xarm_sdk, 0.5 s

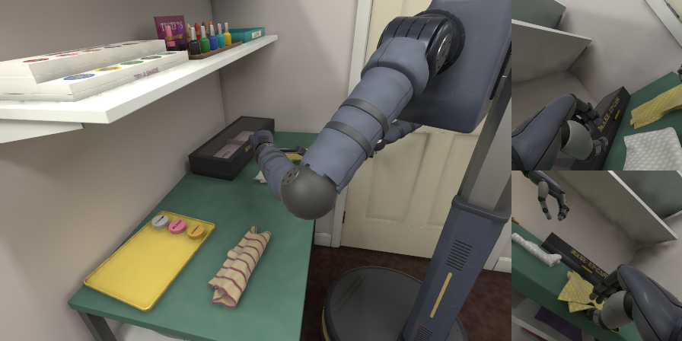R 446 -102 485, 62 38 -68, 58 36 73, 12, tips 13 29 125, 21 56 126, 4 57 125, -12 53 122, -28 54 109. L 494 189 594, 50 -40 -77, -59 49 -64, 21, tips 15 -29 124, 21 -64 125, 4 -65 125, -13 -65 122, -28 -66 110. Base. Camera -128 812 1021, 64 -59 -50, -70 -71 -6
right.set_servo_cartesian([446.1, -102.1, 484.9, 132.8, 0.2, 121.7])
right.set_gripper_position(110)
right.move_thumb(13.1, 29.0, 125.0)
right.move_index(20.6, 56.0, 125.8)
right.move_middle(4.2, 56.8, 125.4)
right.move_ring(-12.3, 52.8, 121.9)
right.move_little(-27.8, 54.4, 109.4)
left.set_servo_cartesian([493.8, 189.4, 594.3, -140.0, 0.5, -129.2])
left.set_gripper_position(183)
left.move_thumb(15.2, -28.8, 124.2)
left.move_index(21.0, -64.3, 125.4)
left.move_middle(3.9, -64.6, 125.4)
left.move_ring(-12.6, -65.0, 121.7)
left.move_little(-27.9, -66.4, 109.6)
base.move(0.0, 0.0, 0.0)

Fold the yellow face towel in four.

right.set_servo_cartesian([457.6, -98.4, 478.5, 131.8, 0.1, 121.8])
right.set_gripper_position(0)
right.move_thumb(15.2, 43.1, 124.9)
right.move_index(20.6, 47.0, 125.0)
right.move_middle(4.2, 47.4, 125.5)
right.move_ring(-12.3, 46.8, 121.9)
right.move_little(-27.8, 49.4, 109.4)
left.set_servo_cartesian([493.8, 189.2, 594.1, -140.0, 0.5, -129.2])
left.set_gripper_position(185)
left.move_thumb(15.2, -28.9, 124.2)
left.move_index(21.0, -64.0, 125.4)
left.move_middle(4.0, -65.3, 125.0)
left.move_ring(-12.8, -64.5, 121.9)
left.move_little(-27.7, -66.7, 109.6)
